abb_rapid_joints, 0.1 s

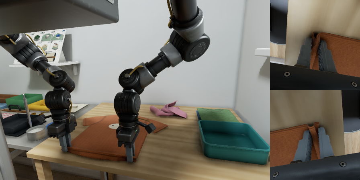R joints 57 13 -125 101 -53 -39 84, 280 -129 15, 0 0 -100, -100 0 0, 15. L joints 55 20 -121 102 -52 -40 78, 281 157 15, -1 0 -100, 100 0 -1, 14. Torso joints 946. Base. Camera -190 -298 388, 93 28 -24, 27 -96 -5
T_ROB_R: MoveAbsJ [57.0,13.4,-124.7,100.6,-52.5,-38.8,83.8], vmax, fine, tool0;
T_ROB_R: g_MoveTo 14.6;
T_ROB_L: MoveAbsJ [55.1,19.7,-121.2,102.2,-52.3,-40.2,77.7], vmax, fine, tool0;
T_ROB_L: g_MoveTo 14.5;
Set_torso [945.7];
Set_base [0.0,0.0,0.0];

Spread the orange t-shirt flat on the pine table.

T_ROB_R: MoveAbsJ [56.9,13.4,-124.8,100.0,-52.1,-38.6,83.2], vmax, fine, tool0;
T_ROB_R: g_MoveTo 9.7;
T_ROB_L: MoveAbsJ [55.0,19.6,-121.2,101.8,-52.0,-40.1,77.4], vmax, fine, tool0;
T_ROB_L: g_MoveTo 9.5;
